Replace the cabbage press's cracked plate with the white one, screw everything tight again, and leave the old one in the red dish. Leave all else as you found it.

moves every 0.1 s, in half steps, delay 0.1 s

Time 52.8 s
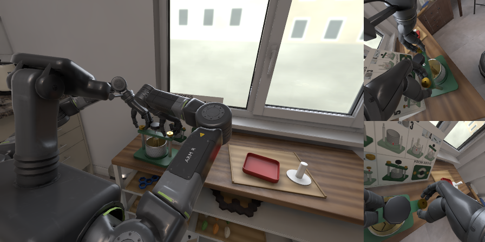C525 R489598419500600500588500547034t515522624i523571625m506572625r490541565l478540558e525552353 L453597434500600500403500523035t515478625i524428625m506428625r490459565l479461559e366575409

Rl500499501
Lr500501501
hold
hold
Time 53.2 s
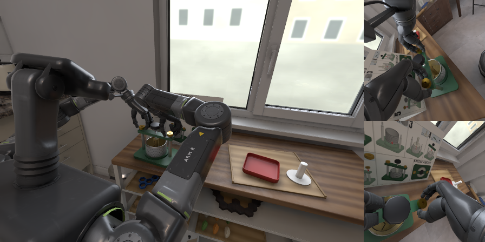C525 R489598419500600500588500548034t515522624i523571625m506572625r490540566l478539560e525551353 L453597434500600500403500524035t515478625i524428625m506428625r490460566l479461559e366575409

L500500497
R500496497 L500500497
hold
hold
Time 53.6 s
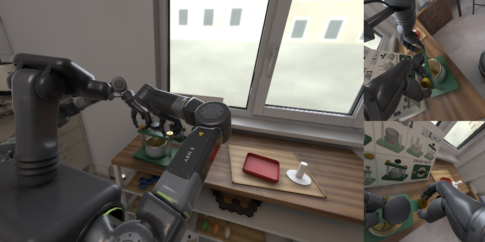C525 R489597419500600499588500548034t515522624i523571625m506572625r490540566l478539560e524551353 L453598434500600500403500524035t515478625i524428625m506428625r490460566l479461559e366575409

hold
R500498497501498501500t500504500i500495500m501495500 L500498497500498500500t500495500i500504500m500505500
R500498497501496501500t500505500e500490494 L500496497500496500500t500494500i500505500
R501498499500494500500i500495500m500495500e499486493 L500496497500494500500i500505500m500505500
R501496499500488500500t500504500i500496500m500496500e505488490 L500496497500488500500t500499500i500501500m500501500
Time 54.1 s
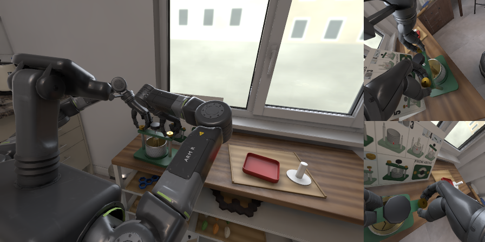C525 R489598419500600500587500549027t515526624i524567626m507568626r490540566l478539560e525550352 L453598434500600500402500522027t515474625i524432625m506433626r490460566l479461559e366575409

R500498497500454500500t501510497i499494498m500494498r500500499l501500499 L501498499501454501500t501488497i499505499m500505498r500500499l500500499
R502498496500418500500t502522492i499489496m499489495r500500497l501500497 L503496497501418501500t502480493i499508497m500509496r500500497l500500497
R502498496500398500500t502525491i499488496m499488494 L502496496500398500500t502484495i499507498m500507497
R503496497501394501500t502526490i498487496m499487494r500500497l501500497 L502496496499394499500t502482494i499508497m500508497r500500497l501500497
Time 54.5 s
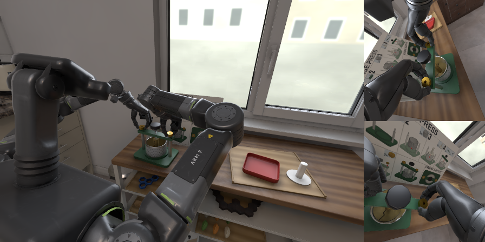C525 R489598419500600499561501579021t516529623i524565625m506566625r490540564l479539558e531550348 L453598434499600500402499482022t514471624i524434625m506435625r490460564l479461557e361573407

R503496497501394501500t502529488i498485495m500485494r500500497l501501497 L502496496500394500500t503477492i498511497m499510496r500500497e500454492
R503496497501392501500t502530487 L504496496500392500500t504473490i498513496m499512495l501499498
R503496497501392501500t501527489i498487495m500487494r500500497l500500498 L503496497503392500500t505468487i498516495m499515494r500500497l500500498
R501496499501394501500t500523492i498489497m500488495l500500498 L503496497503394500500t506467486l500500498
